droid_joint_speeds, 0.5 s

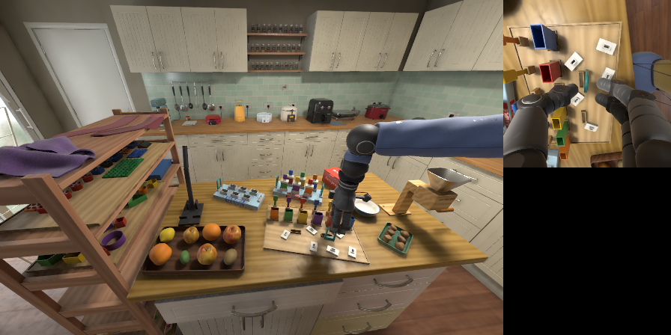R joints 127 61 -128 127 -76 10 -8, 586 -388 113, 0 -1 -100, -94 34 0, 30, tips 0 -27 177, 15 26 178, -15 26 178. Torso joints 700. Base. Head -5 30. Camera 145 -16 641, 86 -8 -50, -9 -100 0

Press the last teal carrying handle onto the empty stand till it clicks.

[-0.08, -0.01, -0.01, -0.02, 0.03, -0.05, 0.06, 0.93, 0.000, 0.019, 0.000, 0.000, -0.015, 0.000, 0.000, -0.015, 0.000, 0.000, 0.000, 0.000, 0.000, 0.00, 0.00]
